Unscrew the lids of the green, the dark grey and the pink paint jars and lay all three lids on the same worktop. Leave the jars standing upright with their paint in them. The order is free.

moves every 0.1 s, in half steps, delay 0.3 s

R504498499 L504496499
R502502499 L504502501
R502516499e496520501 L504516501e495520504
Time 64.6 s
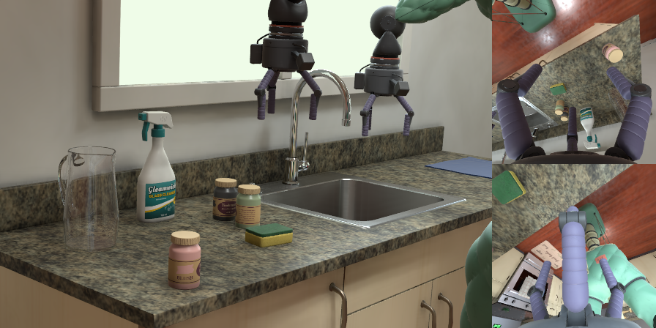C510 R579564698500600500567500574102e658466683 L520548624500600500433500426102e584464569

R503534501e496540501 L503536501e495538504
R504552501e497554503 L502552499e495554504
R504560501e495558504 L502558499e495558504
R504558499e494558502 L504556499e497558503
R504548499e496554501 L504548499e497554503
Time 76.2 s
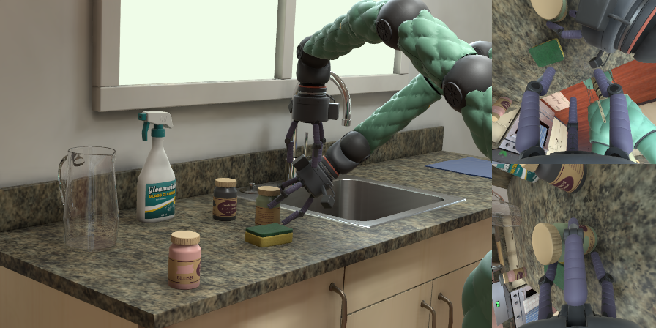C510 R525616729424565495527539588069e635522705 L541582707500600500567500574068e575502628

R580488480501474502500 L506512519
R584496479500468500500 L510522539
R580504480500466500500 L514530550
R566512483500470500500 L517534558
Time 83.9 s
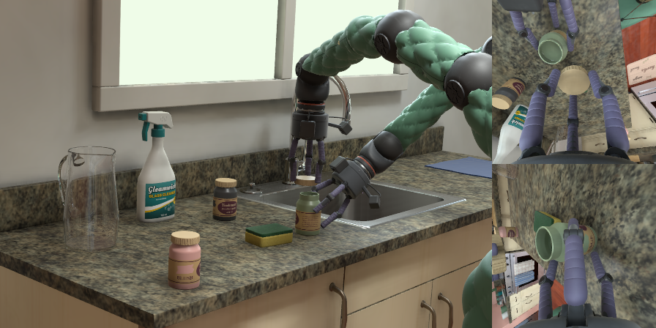C510 R548616724429564473499538592068e648516710 L540591706500600501572501431051e575506628

R413490509501520502500 L465530373498630501500
R408492503501524502500 L471564392498634501500
R407494492501528502500 L480600420498634501500
R411498478501528502500 L490626455500632500500
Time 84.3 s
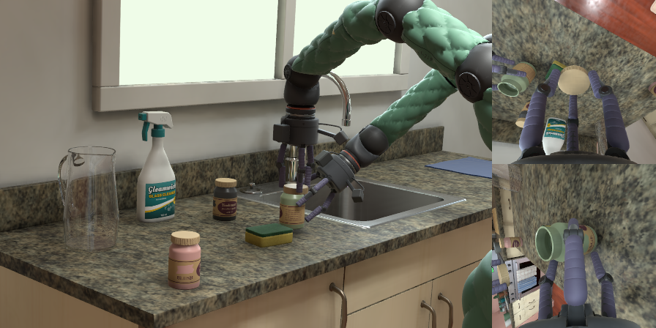C510 R537613726428565477505538592068e642518709 L532592681500600500506500400051e572497609

R423502470501526502500 L498626480500620500500
R445510472501520502500 L503610495500598500500
R466514480501514502500 L504584499501570502500
R486514488 L504552499501540502500
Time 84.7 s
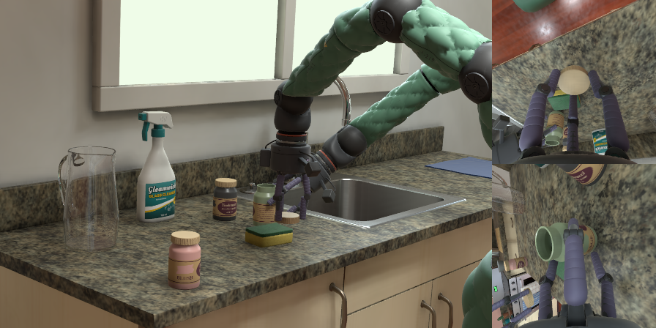C510 R521613725425565487518538591068e633522705 L528606666500600500434500425051e567499602

R494508494500504500518 L502528499501518502517
R501504497
hold
hold
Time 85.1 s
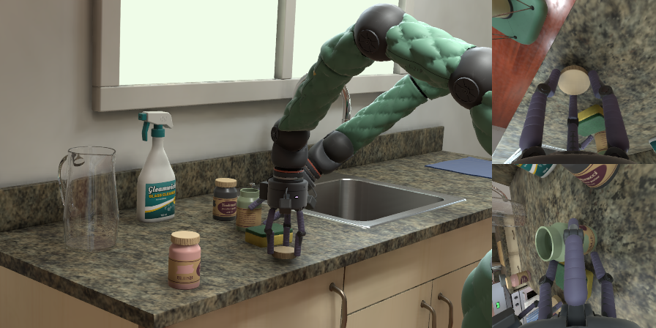C510 R513616721424564495526538589068e627525700 L528623665501600500407500464051e563506607

hold
hold
L504496499
hold
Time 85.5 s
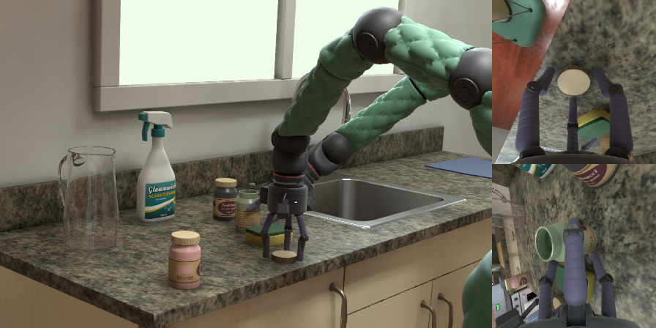C510 R513616721424565496527538588073e627525700 L528625665500600500406500466068e562507607

hold
hold
hold
hold
hold
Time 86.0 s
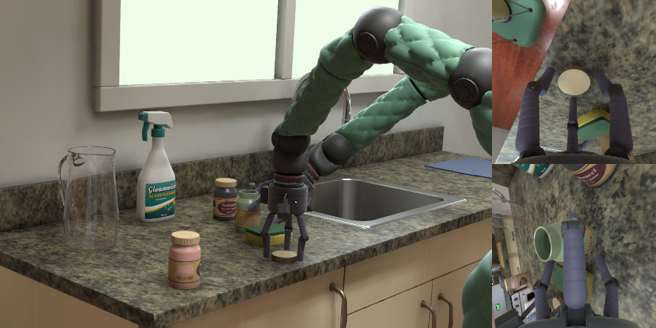C510 R513617721424565495527538588086e627525700 L528625665500600500406500466068e562507607

R504496501 L503496501
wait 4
R515486499 L502484499
R529474499 L502468499500502500500
R547454502501502502500 L502446499500516500500
R554438505 L504428499500536500500
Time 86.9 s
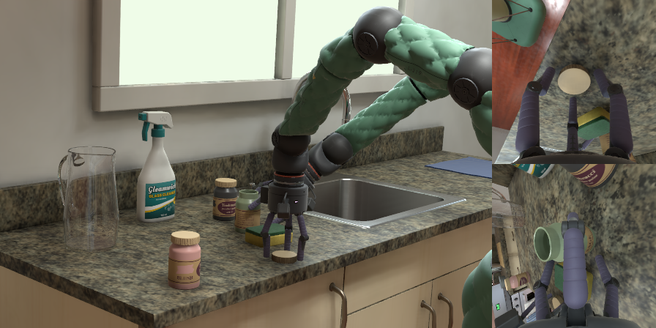C510 R513617722424565495527538588086e627525700 L528625665500600500406500466068e562507607

R538428526500506500500 L506412504500564500500
R510430549500508500500 L507406516500590500500
R481450578499510498500 L515416539500612500500
R465476598500510500500 L522430562500626500500
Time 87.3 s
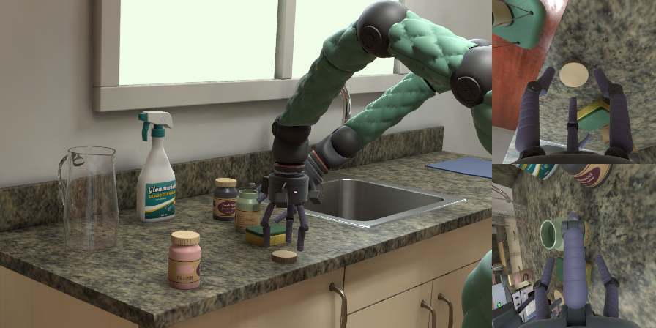C510 R518612722423564496528538588086e633519700 L528619665500600500404500471068e564503605

R461496601500510500500 L530446581500636500500
R465506593500510500500 L534456590500638500500
R475512567500510500500 L539464593500640500500
R486518542 L537468593500640500500
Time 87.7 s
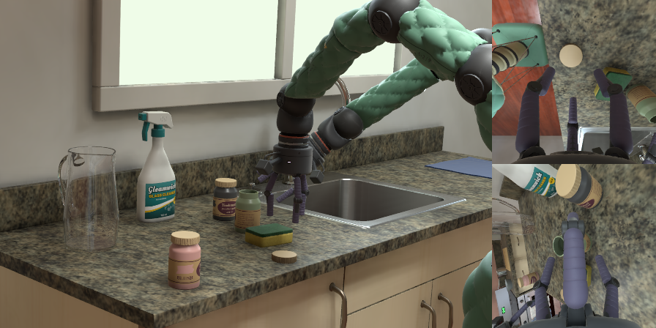C510 R518601733424565500532538587086e633516703 L530604671500600500405500533068e568498605

R494516519 L537472593500640500500
L534474592500638500500
R500500500501502502500 L532476586500632500500
L529478575500622500500
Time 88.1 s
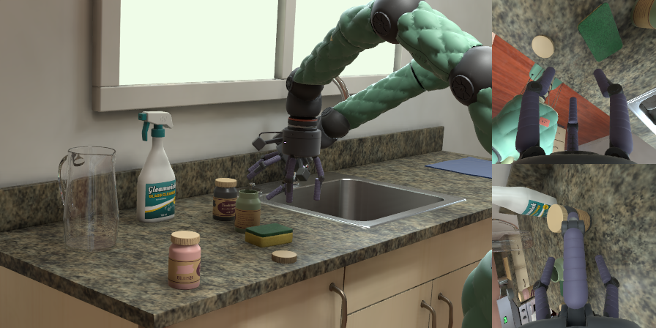C510 R513604746424565504537538585086e628524707 L535597687500600500460500592068e571499615

R503496497 L525482557500602500500
L518486543502578499500
L510490524502548499500
hold
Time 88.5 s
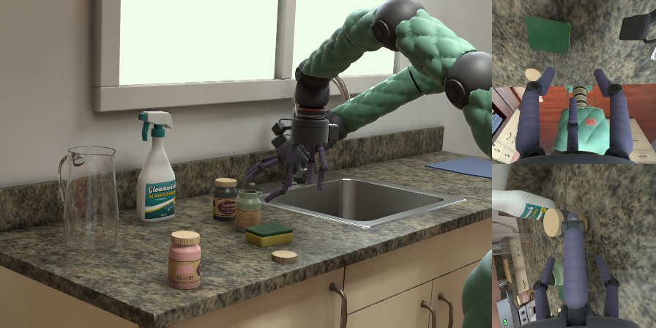C510 R512606748424564504537539584086e628526707 L541593702500600499536501593068e574503626

L503496501
hold
hold
hold
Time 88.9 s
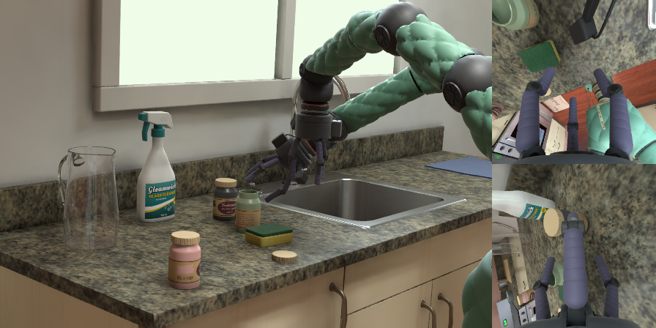C510 R512605748424564505537538584086e628526707 L543592708500600500566500575068e575504630

hold
R501496496 L501498496
hold
hold
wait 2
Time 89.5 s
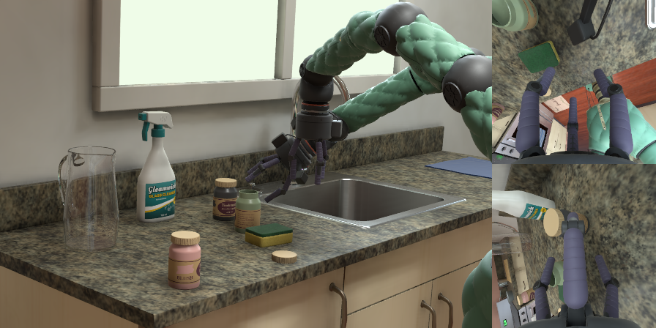C510 R512605747424564505537538584086e628526707 L543592708500600500567500574068e575504630

R493502498
R485510499
R474520498
R466526500
R458534499
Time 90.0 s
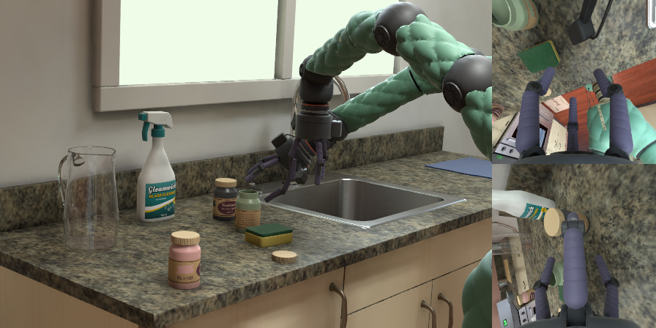C510 R512606747424564505537538584086e628526707 L543592708500600500567500574068e575504630

R456536500
R458532499
R466526500
R479516500
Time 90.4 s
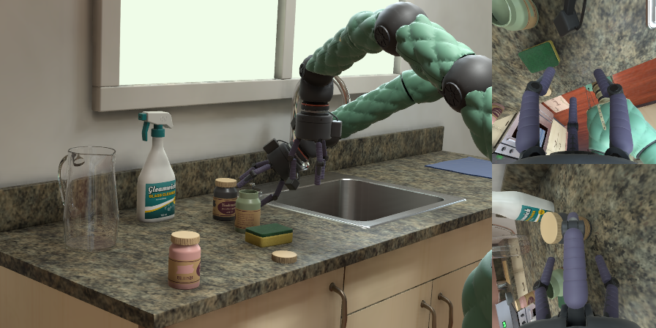C510 R506610748424564504537538584086e623533707 L543592708500600500567500574068e575504630

R489508499500500500460
R496502499500500500460
R499500498500500500460
R501498497501500502460
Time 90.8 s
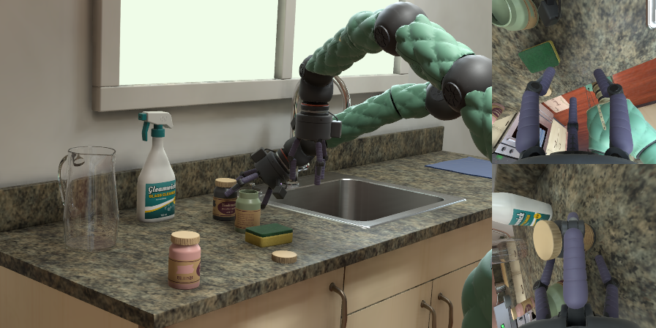C510 R500615748424565504537538584086e617543705 L543592708500600500567500574068e575504629

R501496497501500502460
R503496497502500499490
R503496497502500499490
R503496497500500500490
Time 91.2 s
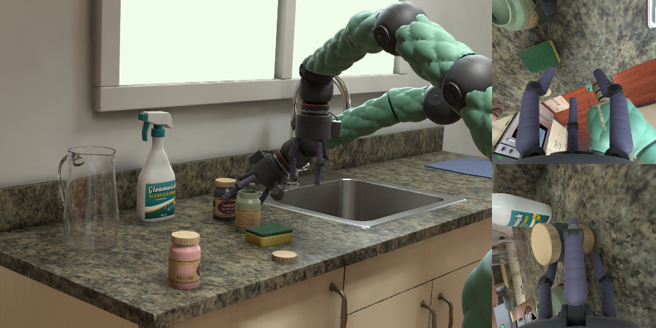C510 R499617748424565504537539584069e617545705 L543592708500600500567500574068e575504629

R503494497
R511484496 L501496497
R522474495
R548470493503496501500
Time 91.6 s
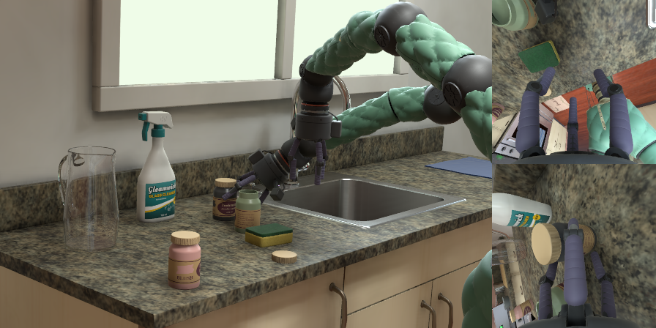C510 R499616748424564505537538585068e617544705 L543592708500600500567500574068e575504629

R574474489501492502500
R599482480500484500500
R613488472500478500500
R617494458500472500500e571438525
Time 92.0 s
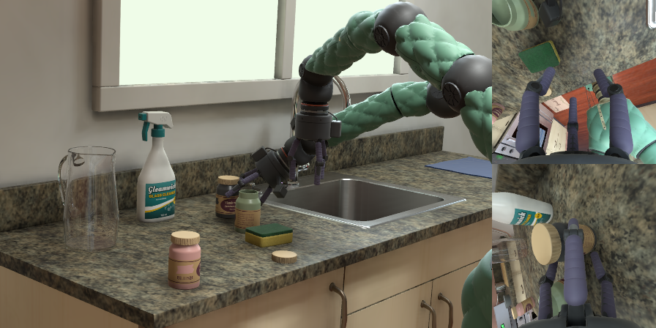C510 R501614748424564504537538585068e619539706 L543592708500600500567500574068e575504629

R615496446500470500500
R609496435498468501500
R605496428498466501500
R600500427500468500500
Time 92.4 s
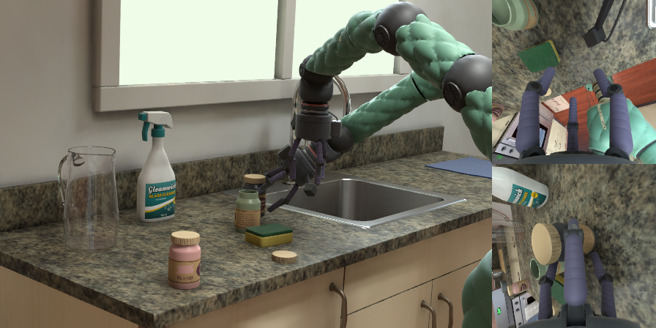C510 R519612744423564497528538588068e631527709 L543592708500600500567500574068e575504629

R593502430500470500500 L502498499
R578508441500474500500 L502498508
R560514453497480499500 L504498518
R537518471 L505496534
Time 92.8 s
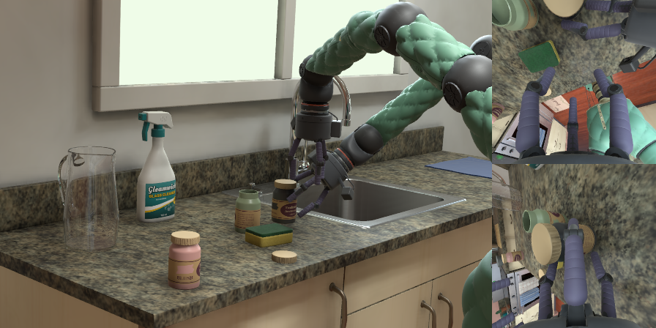C510 R537613733425564482511538592068e643518711 L543592708500600500567500574068e575504629

R518514486500494500500 L505496547
R506508494 L507496554
L507496554
L508496544
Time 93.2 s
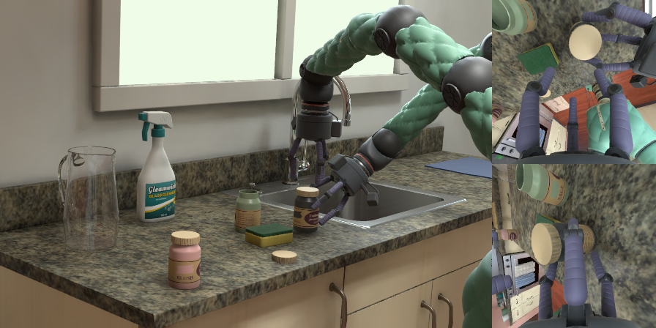C510 R548615725428564473500538592068e648515711 L543592710500600500567500574068e575506632

R501496497500500500500 L506498532
L504498518
hold
hold
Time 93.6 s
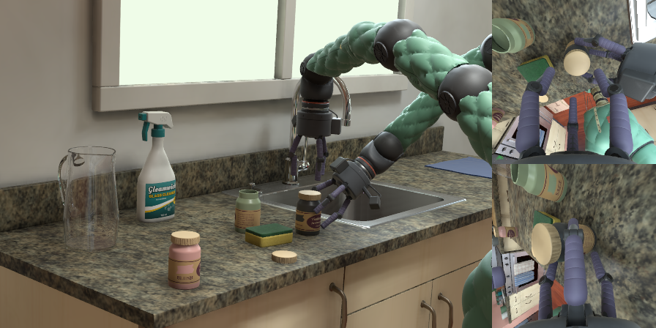C510 R549616724428564473499538592068e648515711 L544592720500600500567500574068e577513640

R501496496
hold
hold
hold
hold
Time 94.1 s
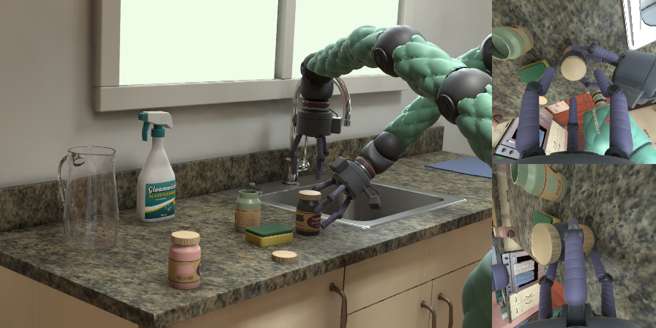C510 R549616724429564473499538592068e648515711 L545592723500600500567500574068e577515642

R499498496
L500496494
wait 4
L501506497
L501516497
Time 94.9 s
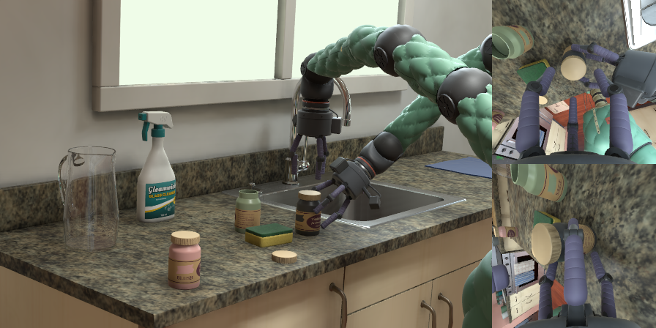C510 R549616724429564472499538592068e648516711 L544592722500600500567500574068e577515642

L501532497
L499542498
L499544498
L501540496
L501526496
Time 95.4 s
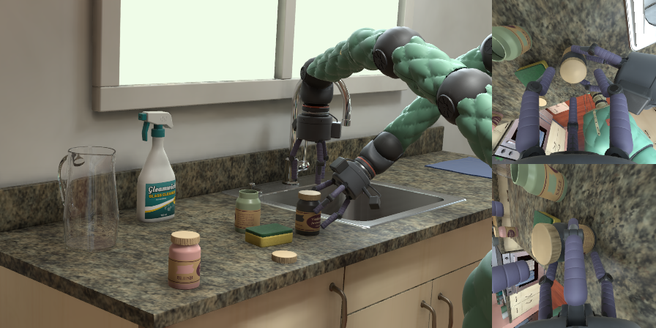C510 R549616724429564472499538592068e648516711 L545594722500600500567500574068e577516642

L501514496500500500460
L499504496500500500460
L499502496500500500460
hold
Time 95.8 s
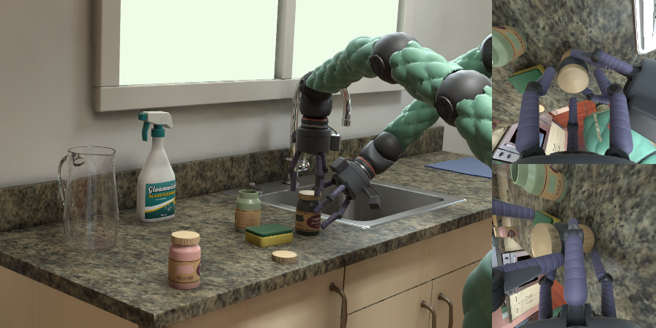C510 R549616724429564472499538592068e648516711 L545602722500600500567500574068e576518643

hold
L501496497500500500460
L501496497500498500490
L501496497500482500490
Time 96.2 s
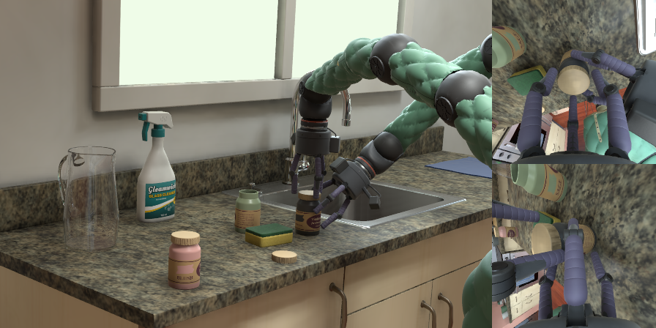C510 R549616724429564472499538592068e648516711 L544603722500600500567500574054e576519643

L501496497502462499490
L501496497502434499500
L501496497502408499500
L501496497500384500500
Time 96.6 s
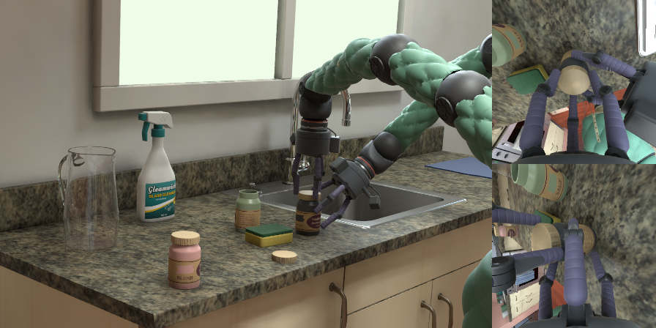C510 R549616724429564472498539592068e648516712 L544603722500600499565500576051e576519643

L501496497500370500500
L501496497500362500500
L501496497501360502500
L501496497501360502500
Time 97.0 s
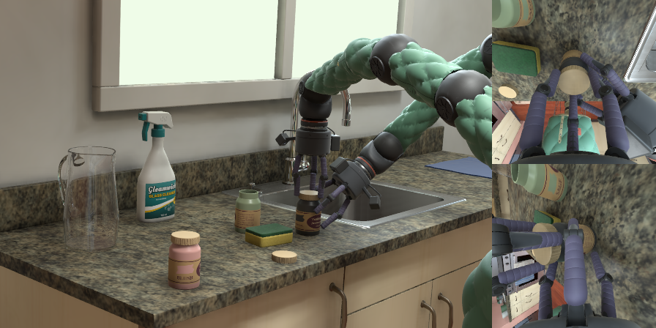C510 R549616724429564472499539592068e648516712 L544603722500600500515500599051e576519643

L501496497500360500500
L501496497500360500500
L501496497500358500500
L501496497500358500500
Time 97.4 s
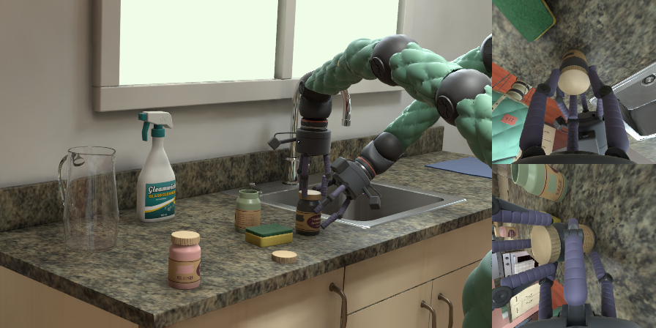C510 R549616724428564472499539592068e648516711 L544603722500600500438500578051e576519643

L501496497500358500500
L501496497500360500500
L501496497500360500500
L503496497500360500500
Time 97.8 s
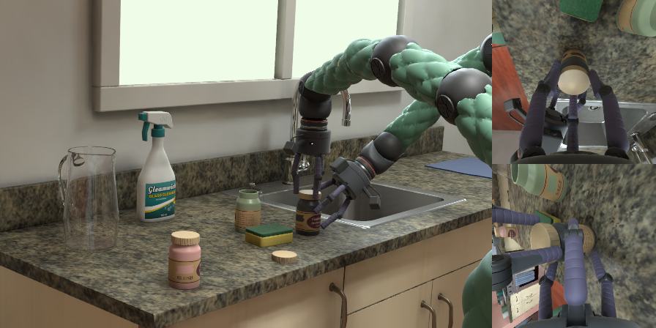C510 R549616724428564472499539592068e648516712 L544603722500600500400500507051e576520643

L503496497500358500500
L501496497500358500500
L501496497500358500500
L501496497500360500500
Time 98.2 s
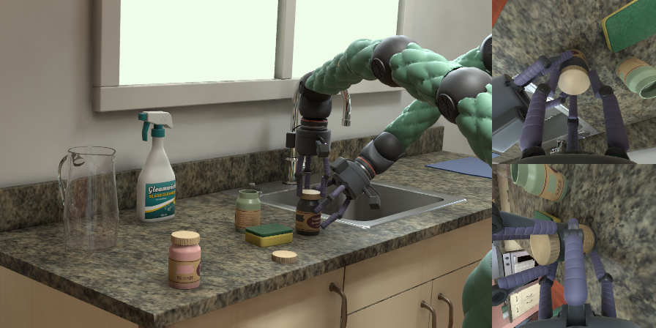C510 R549616724428564472499539592068e648516712 L544603722500600500428500431051e576520643

L501496497500360500500
L501496497500360500500
L501496497500362500500
L501496497500376500500
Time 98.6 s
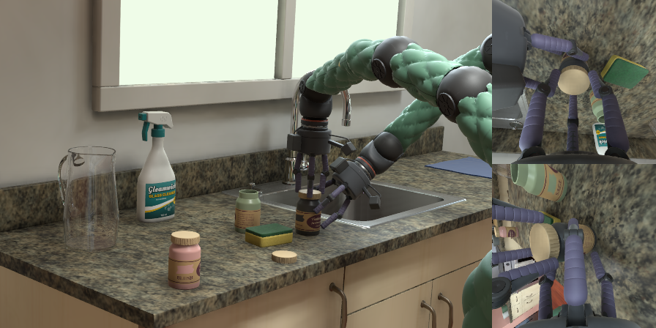C510 R549616724428564472499539592068e648516712 L544602722500600500492500400051e577520643

L501496497502394499500
L501492497502418499500
L501488497500440500500
L501488497500464500500
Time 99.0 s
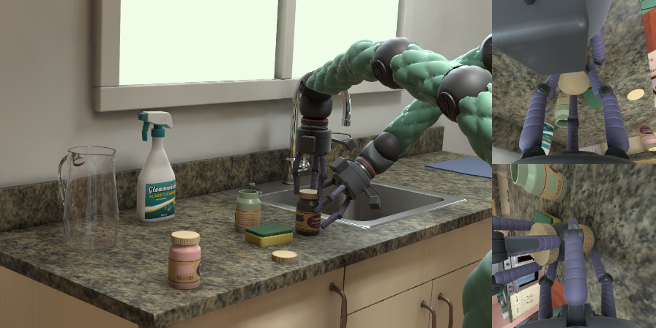C510 R549616724429564472499539592068e648516712 L544602722499600500572500430051e577521643

hold
hold
L501496496
hold
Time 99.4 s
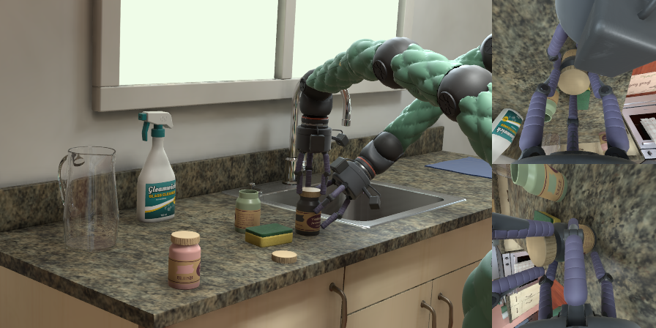C510 R549616724429564472499539592068e648516711 L544601722500600500591500458051e577521643

hold
L498478494
L493458485500502500500
L475442462502518499500
R499496498 L456442435499540498500
R494486502 L430458403499568498500
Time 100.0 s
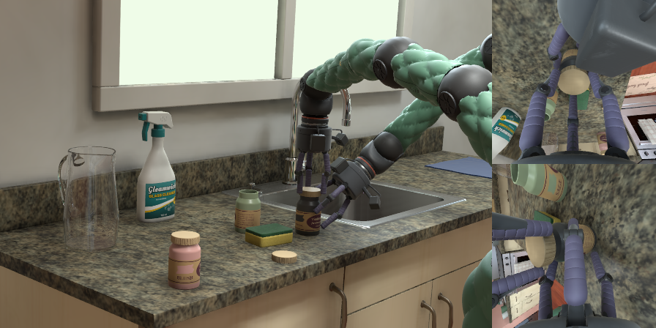C510 R549616724429564472499538592068e648516711 L544601722500600500591500459051e577520643

R486478509 L418476384499592498500
R473472526500504500500 L414490377500612500500
R460474538500506500500 L414494379500622500500
R448480553501512502500 L417496382498626501500
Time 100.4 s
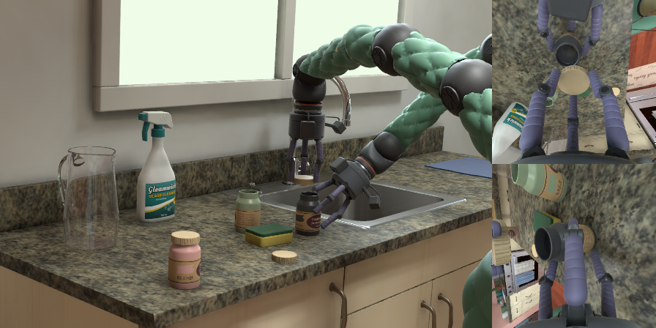C510 R549616724429564472499538592068e648516711 L538592714500600500582500442051e574513635

R439490560501516502500 L419498386498624501500
R434494563501522502500 L422498389498624501500
R429494561501524502500 L422502391500622500500
R423494554501528502500 L425512392500624500500
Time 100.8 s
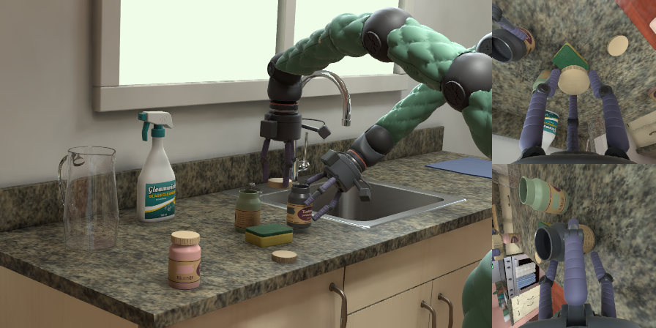C510 R542613730428565474502539592068e645517712 L523591693501600501527500404051e568507621

R416492551501530502500 L433544404501628502500
R409494544501530502500 L447582421501634502500
R406496541501530502500 L466614448498634501500
R407500537503530501500 L483628474498628501500
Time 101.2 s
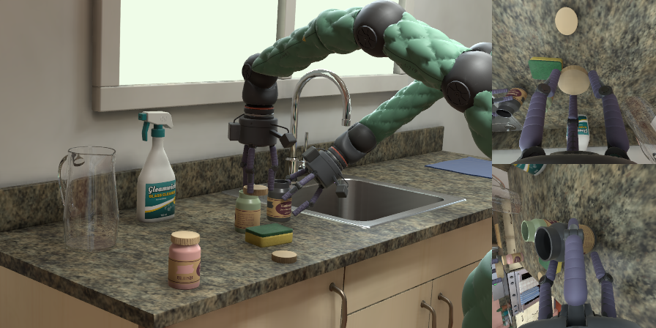C510 R530613741425565484514539591068e638523713 L509592675501600500456501410051e562504609

R419504530503526501500 L497620490501610502500
R437510520501520502500 L504600499501588502500
R462512512501514502500 L504568499501558502500
R483510506501508502519 L504540499501530502517
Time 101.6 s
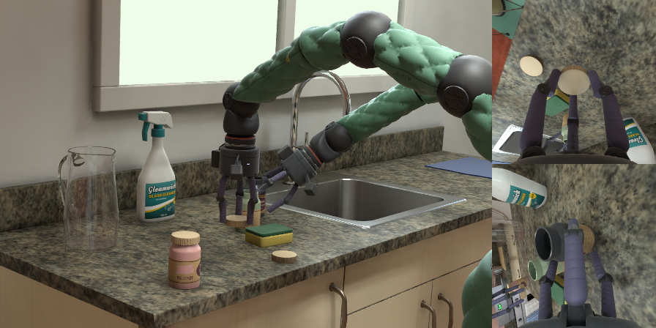C510 R514613748424565497529539588068e628532710 L501609664501600499406501467051e556510606

R497504503 L502518499
hold
R504498499
hold
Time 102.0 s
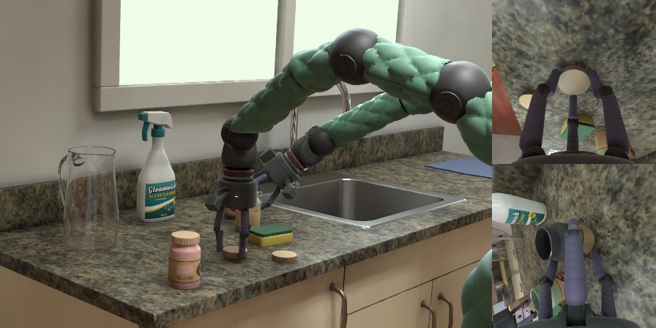C510 R506616751424565504537538585068e621539708 L501623664500600499400500506051e553517608

hold
hold
hold
hold
